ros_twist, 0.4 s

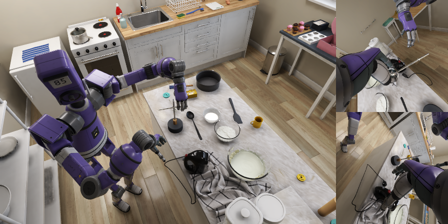R 482 19 284, 49 7 -87, -56 79 -25, 96, tips 15 -12 123, 21 104 125, 4 106 125, -13 107 122. L 473 269 369, -1 0 -100, -57 82 0, 14, tips 15 -31 124, 21 -56 125, 4 -64 124, -12 -57 121. Base. Camera 819 -462 1209, -34 59 -73, 90 43 -7

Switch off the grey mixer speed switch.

right_twist: {linear: {x: 0.000, y: 0.000, z: 0.000}, angular: {x: 0.00, y: 0.00, z: 0.00}}
right_gripper: {position: 0.096}
right_thumb: {thumb_x: 0.000, thumb_y: 0.000, thumb_z: 0.000}
right_index: {index_x: 0.000, index_y: 0.000, index_z: 0.000}
right_middle: {middle_x: 0.000, middle_y: 0.000, middle_z: 0.000}
right_ring: {ring_x: 0.000, ring_y: 0.000, ring_z: 0.000}
left_twist: {linear: {x: 0.000, y: 0.000, z: 0.000}, angular: {x: 0.00, y: 0.00, z: 0.00}}
left_gripper: {position: 0.000}
left_thumb: {thumb_x: 0.000, thumb_y: 0.000, thumb_z: 0.000}
left_index: {index_x: 0.000, index_y: 0.000, index_z: 0.000}
left_middle: {middle_x: 0.000, middle_y: 0.000, middle_z: 0.000}
left_ring: {ring_x: 0.000, ring_y: 0.000, ring_z: 0.000}
cmd_vel: {linear: {x: -0.003, y: 0.002}, angular: {z: -0.002}}
